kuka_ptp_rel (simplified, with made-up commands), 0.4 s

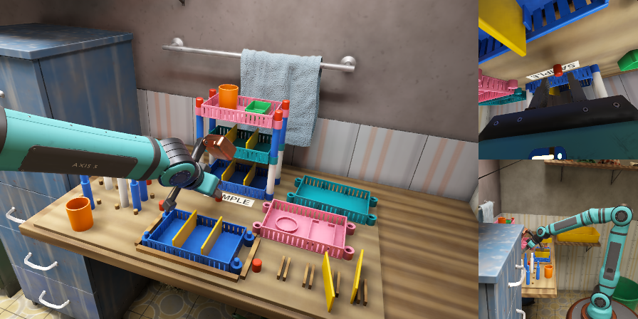R joints 11 -8 124 26 23 -35, 683 -78 65, 68 5 -73, -7 100 0, 36. Camera 111 -514 563, 75 46 -48, 55 -84 5

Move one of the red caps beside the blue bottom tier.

PTP_REL {A1 -0.18, A2 0.74, A3 -0.07, A4 0.43, A5 -0.66, A6 -0.38}
